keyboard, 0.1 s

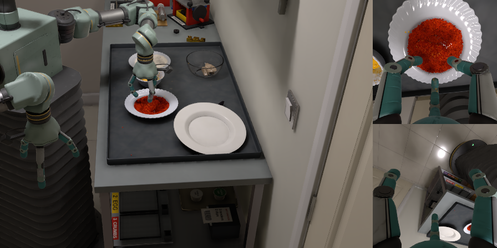R -348 879 1016, 0 100 0, -6 0 100, 142, tips 0 -82 147, 71 41 147, -71 41 147. L -124 1035 1619, 0 100 0, 46 0 -89, 58, tips 0 37 146, 32 -18 147, -32 -18 147. Base. Camera 1108, 2 59 81, 100 -3 0

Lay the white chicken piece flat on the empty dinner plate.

L> d6 f6 s2 e6 z8
